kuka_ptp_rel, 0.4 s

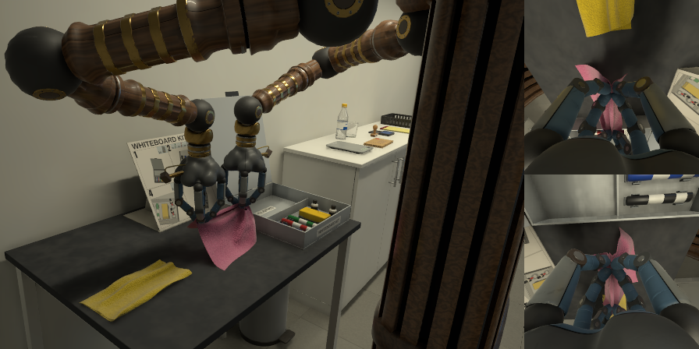R joints 36 80 -118 121 66 -70 -40, 494 -72 119, 1 4 -100, -65 76 3, 9, tips 0 -16 175, 10 1 172, 1 12 174, -12 -1 173. L joints 40 78 -116 120 66 -73 -53, 504 91 119, 0 -4 -100, 75 66 -3, 5, tips 0 12 176, 12 -3 174, 1 -12 175, -12 1 175. Torso joints 481. Base. Camera -205 799 560, 56 -78 -30, -80 -60 6

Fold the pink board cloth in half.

R: PTP_REL {A1 -1.88, A2 4.76, A3 7.67, A4 -4.19, A5 9.96, A6 -2.41, A7 -7.63}
R: GRIP(0.0)
L: PTP_REL {A1 1.11, A2 4.93, A3 7.17, A4 -2.29, A5 9.03, A6 -2.32, A7 -4.91}
L: GRIP(0.0)
